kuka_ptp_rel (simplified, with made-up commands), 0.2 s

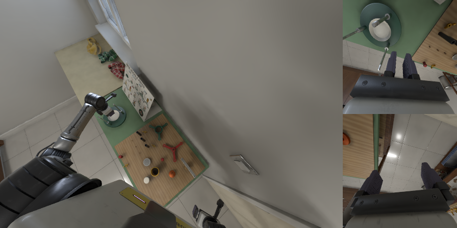R joints -58 15 -6 137 3 -78 15, 50 -248 202, 0 0 -100, 0 -100 0, 94. L joints -21 40 19 102 42 -91 -21, 289 545 230, 0 2 -100, -25 -97 -2, 19. Torso joints 616. Base. Head 27 68. Camera 211 27 960, 33 17 -93, 46 -89 0

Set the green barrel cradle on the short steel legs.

R: PTP_REL {A1 0.15, A2 -0.22, A3 -0.32, A4 -0.09, A5 -0.25, A6 -0.04, A7 0.02}
L: PTP_REL {A1 1.75, A2 -2.33, A3 -5.00, A4 2.64, A5 -2.97, A6 -0.63, A7 3.29}
L: GRIP(55.4)
